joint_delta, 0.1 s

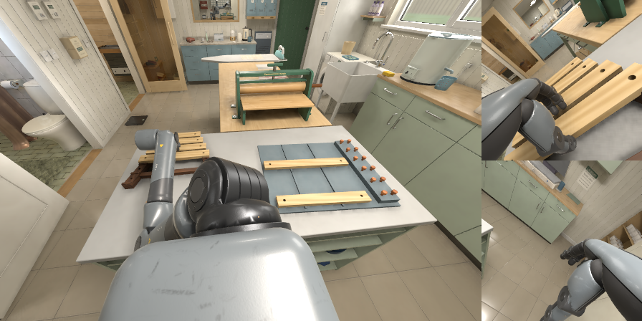R joints 80 53 -44 95 -116 94 -129, 586 -68 339, 0 0 -100, 100 0 0, 96, tips 17 -13 122, 29 106 123, 6 107 125, -18 107 121. L joints -40 1 91 107 40 -65 1, -190 695 62, 1 12 -99, 1 -99 -12, 49, tips 16 -14 124, 27 -79 125, 6 -79 125, -13 -41 59. Torso joints 709. Base. Head 83 45. Camera 60 81 587, 9 71 -70, 99 -12 0

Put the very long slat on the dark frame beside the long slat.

L499501501501501498501501t500500500i500500500m500500500r500501506
